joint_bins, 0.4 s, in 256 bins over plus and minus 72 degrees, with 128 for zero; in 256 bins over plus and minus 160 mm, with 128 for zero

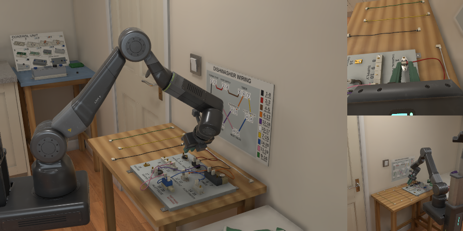R joints 2 50 73 43 77 55, 567 88 67, -18 67 -72, 97 26 0, 17. Torso joints 462. Base. Camera 215 -1306 723, 19 92 -34, 98 -21 -1

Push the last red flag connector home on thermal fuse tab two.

128 129 127 128 128 127 0 128 128 128 128
